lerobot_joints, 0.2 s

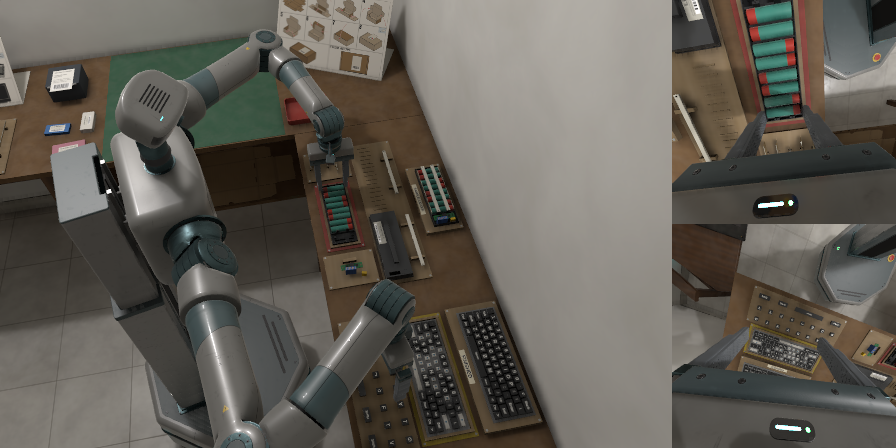R joints 44 100 -27 124 -74 100 -151, 356 -531 1050, 0 0 -100, 0 100 0, 128. L joints 82 38 -94 120 -100 86 -19, 501 148 839, 0 0 -100, -98 20 0, 68. Torso joints 664. Base. Camera 120 -959 2191, 20 57 -80, 93 -37 -4
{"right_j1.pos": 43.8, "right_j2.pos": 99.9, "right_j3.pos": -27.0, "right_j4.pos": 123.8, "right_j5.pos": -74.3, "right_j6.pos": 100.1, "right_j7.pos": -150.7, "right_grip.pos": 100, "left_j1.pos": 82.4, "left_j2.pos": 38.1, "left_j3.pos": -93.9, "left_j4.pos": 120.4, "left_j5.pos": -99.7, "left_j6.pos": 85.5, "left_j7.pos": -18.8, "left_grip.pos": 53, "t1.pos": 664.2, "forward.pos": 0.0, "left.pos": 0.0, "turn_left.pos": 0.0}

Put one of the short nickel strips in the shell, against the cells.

{"right_j1.pos": 43.8, "right_j2.pos": 100.0, "right_j3.pos": -27.3, "right_j4.pos": 124.0, "right_j5.pos": -74.4, "right_j6.pos": 99.7, "right_j7.pos": -150.6, "right_grip.pos": 100, "left_j1.pos": 84.6, "left_j2.pos": 43.2, "left_j3.pos": -93.8, "left_j4.pos": 123.6, "left_j5.pos": -97.6, "left_j6.pos": 85.8, "left_j7.pos": -20.9, "left_grip.pos": 30, "t1.pos": 666.0, "forward.pos": 0.0, "left.pos": 0.0, "turn_left.pos": 0.0}
